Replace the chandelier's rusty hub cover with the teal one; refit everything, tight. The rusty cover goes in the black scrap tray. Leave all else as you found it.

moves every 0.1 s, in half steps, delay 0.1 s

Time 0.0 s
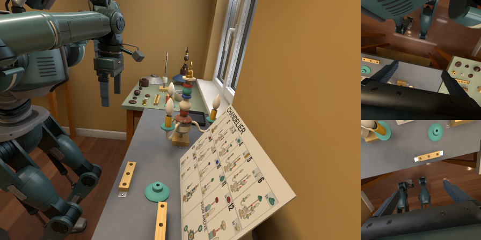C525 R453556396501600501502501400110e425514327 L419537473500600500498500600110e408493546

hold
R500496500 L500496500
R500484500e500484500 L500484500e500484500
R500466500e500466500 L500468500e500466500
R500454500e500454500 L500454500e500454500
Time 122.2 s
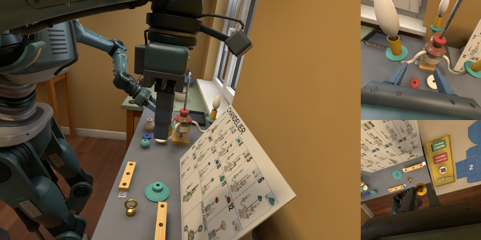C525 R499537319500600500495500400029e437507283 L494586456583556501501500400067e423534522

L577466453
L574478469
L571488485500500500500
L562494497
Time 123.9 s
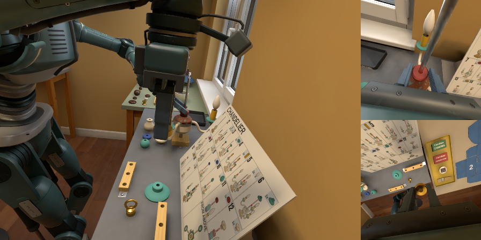C525 R499537319500600500495500400029e437507283 L517580449583556501501500400041e435530511

L500488500500500500490
L500472500
L500450500
L500434500
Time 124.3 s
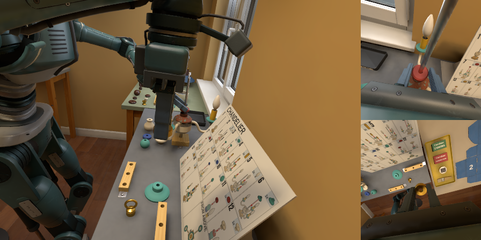C525 R499537319500600500495500400029e437507283 L517574449583556501501500400041e436527512

L500426500501500502500e504450509
L500426500
L500426500
L498428501
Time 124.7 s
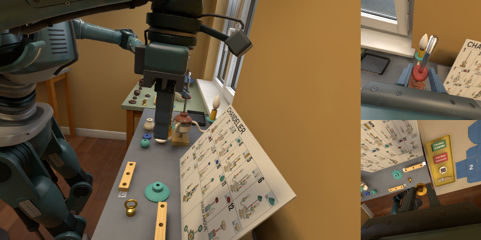C525 R499537319500600500495500400029e437507283 L517557449583556501501500400041e436518513

L500424500
L500424500
L500426500
L500428503
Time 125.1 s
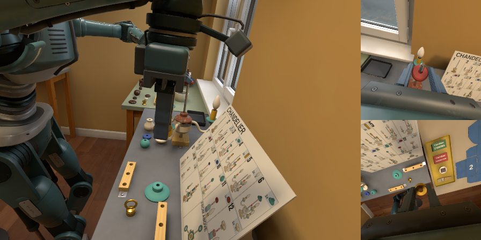C525 R499537319500600500495500400029e437507283 L517543449583556501501500400041e436509514

L493428508
L481434519
L455458543
L433486564
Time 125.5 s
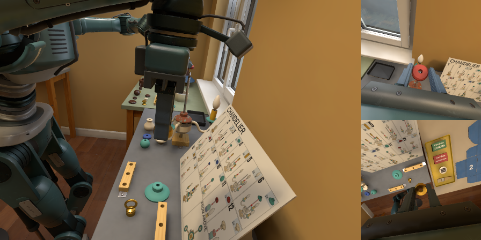C525 R499537319500600500495500400029e437507283 L512530453583556501501500400041e432503519

L422504577
L421510578
L419516576
L424526575
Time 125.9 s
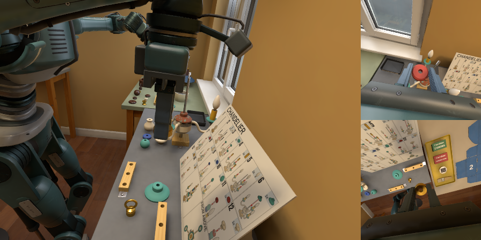C525 R499537319500600500495500400029e437507283 L495531469583556501501500400041e412505533

L435552567
L450578557
L465598543
L476604535e449530512
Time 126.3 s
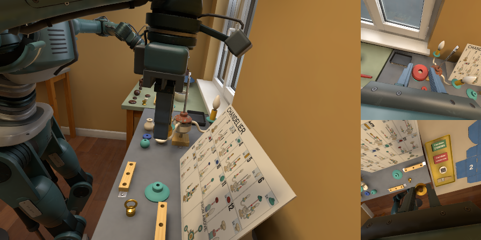C525 R499537319500600500495500400029e437507283 L484546482583556501501500400041e393512540

Re500498500 L480608530
L482608530
L483612525
L485612521
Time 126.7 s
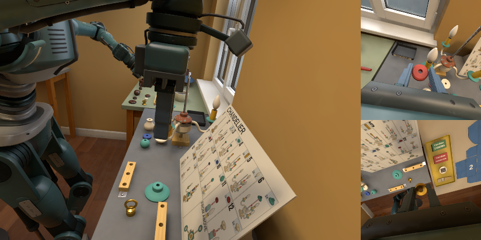C525 R499537319500600500495500400029e437507283 L480572488583556501501500400041e387519541

L491612514
L494612509
L496614505
L498612501
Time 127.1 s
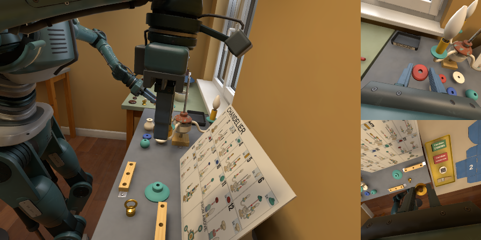C525 R499537319500600500495500400029e437507283 L478593490583556501501500400041e389529539

L500606500
L500598500
L499574498
L499550498
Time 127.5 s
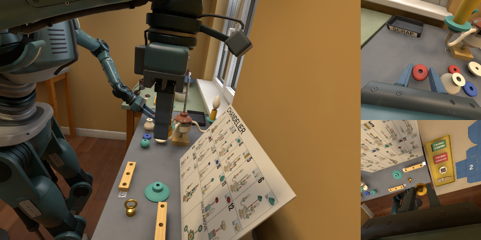C525 R499537319500600500495500400029e437507283 L478614490583556501501500400041e392540535

L500530500
L500518500
L500508500
hold
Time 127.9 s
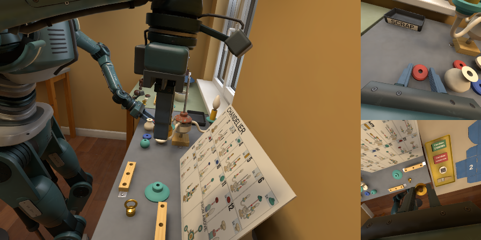C525 R499537319500600500495500400029e437506283 L478618490583556502501501400041e393542533

hold
L500506500497500500515
hold
hold
hold
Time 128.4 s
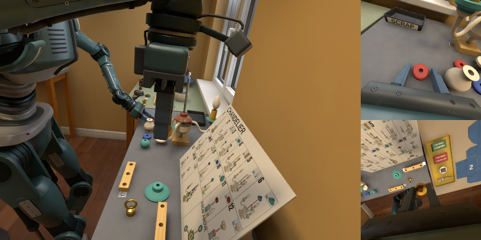C525 R499537319500600500495500400029e437507283 L478619490583556501501500400055e393543533

L502494499
L501482502
L501460502
L501436502
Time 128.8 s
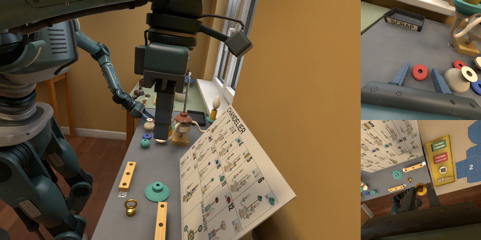C525 R499537319500600500495500400029e437507283 L478616490583556501501500400056e392540534

L502418493501500502500
L506408481e503456515
L511418455e525474504
L517440428e549498489
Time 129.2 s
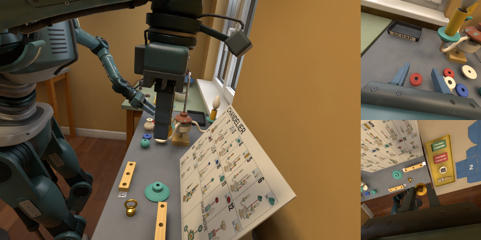C525 R499537319500600500495500400029e437507283 L479598487583556501501500400056e393532537

L523460409
L525468402
L524472401
L526470400
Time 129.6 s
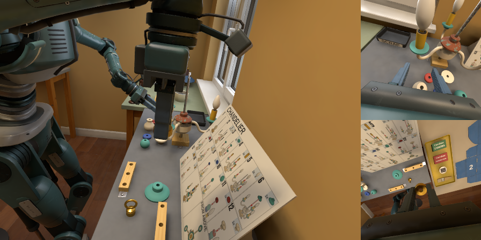C525 R499537319500600500495500400029e437507283 L484590468583556501501500400056e409538530

L531474410
L541480428
L552486452
L562492477
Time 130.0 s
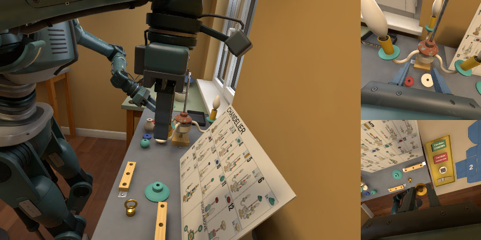C525 R499537319500600500495500400029e437507283 L492585450583556501501500400056e423541518

L567498493
L567500501e529486479
L568498502
L567500501
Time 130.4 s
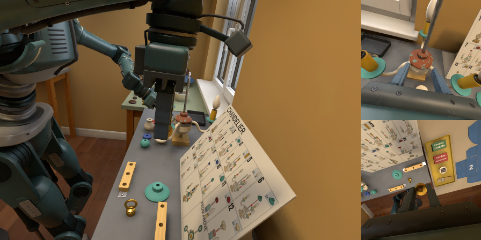C525 R499537319500600500495500400029e437507283 L506584449583556501501500400056e430539514

L558500502
L543500501
L524500500
hold
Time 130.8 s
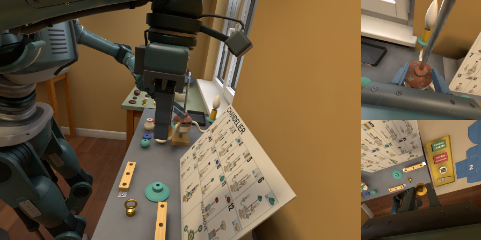C525 R499537319500600500495500400029e437507283 L517585449583556501501500400056e433538510

hold
hold
hold
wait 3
L498500501500500500460
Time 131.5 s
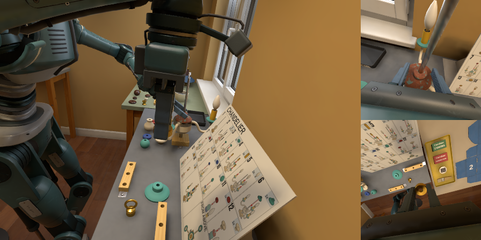C525 R499537319500600500495500400029e437507283 L517584449583556501501500400056e433538510

L498500501500500500460
L500500500500500500460
L500500500500500500460
L500500500500500500464
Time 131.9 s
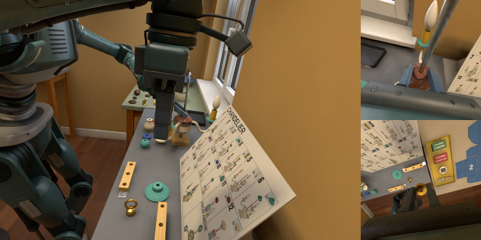C525 R499537319500600500495500400029e437507283 L517584449583556501501500400033e433538510

hold
L500494500
L500482500
L500460500
